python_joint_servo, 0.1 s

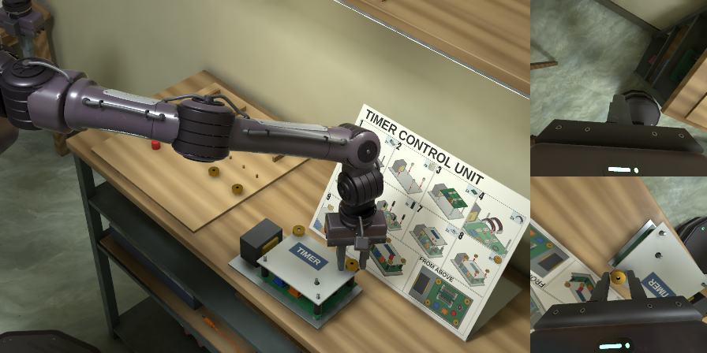R joints 90 83 -121 45 -66 22 -155, 302 -736 87, 0 1 -100, -53 85 1, 32. L joints 98 38 -115 80 -71 10 132, 554 248 135, 0 0 -100, 0 -100 0, 0. Torso joints 757. Base. Camera -771 -1091 1307, 67 34 -66, 45 -89 0
right.servo_j([1.566, 1.442, -2.117, 0.792, -1.156, 0.385, -2.698])
right.gripper.move(0.032)
left.servo_j([1.713, 0.666, -2.003, 1.395, -1.246, 0.167, 2.302])
left.gripper.move(0.000)
torso.move(0.757)
base.move(0.000, 0.000, 0.000)

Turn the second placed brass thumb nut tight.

right.servo_j([1.581, 1.455, -2.120, 0.811, -1.155, 0.367, -2.825])
right.gripper.move(0.000)
